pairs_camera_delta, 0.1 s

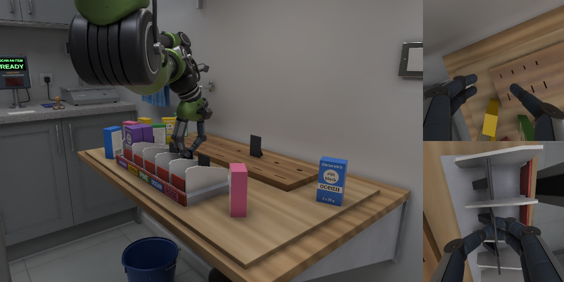R -64 29 839, -11 98 15, -77 1 -63, 0, tips 0 -6 142, 12 8 145, -12 8 146. L -60 -161 1244, 25 88 41, 22 36 -91, 56, tips 0 37 145, 12 -36 147, -12 -36 147. Base. Camera 338, 0 -97 -25

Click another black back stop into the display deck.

R: position x=+0 y=+0 z=-2 rotation rx=-0.6 ry=+0.0 rz=+0.1 thumb thumb_x=+0 thumb_y=+33 thumb_z=-24 index index_x=+0 index_y=-30 index_z=-17 middle middle_x=+0 middle_y=-32 middle_z=-19 | L: position x=+2 y=+1 z=+3 rotation rx=-0.2 ry=+0.0 rz=+0.1 thumb thumb_x=+0 thumb_y=+0 thumb_z=+0 index index_x=+0 index_y=+0 index_z=+0 middle middle_x=+0 middle_y=+0 middle_z=+0 | base forward=+0 left=+0 turn_left=+0.0
